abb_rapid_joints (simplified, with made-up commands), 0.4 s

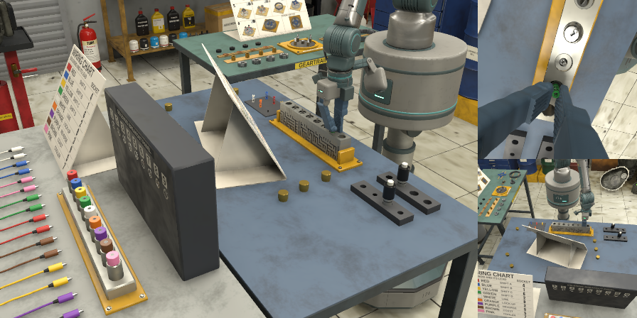R joints -25 43 106 1 33 -66, 511 228 93, -3 0 -100, -100 0 3, 8. Torso joints 305. Base. Camera 1344 1219 726, -40 -77 -50, -88 48 -2
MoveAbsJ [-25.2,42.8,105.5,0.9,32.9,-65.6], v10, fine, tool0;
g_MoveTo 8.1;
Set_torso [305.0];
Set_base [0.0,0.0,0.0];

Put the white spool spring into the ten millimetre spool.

MoveAbsJ [-25.3,42.9,105.5,0.8,33.0,-65.5], v10, fine, tool0;
g_MoveTo 21.7;
Set_base [0.0,0.2,0.0];
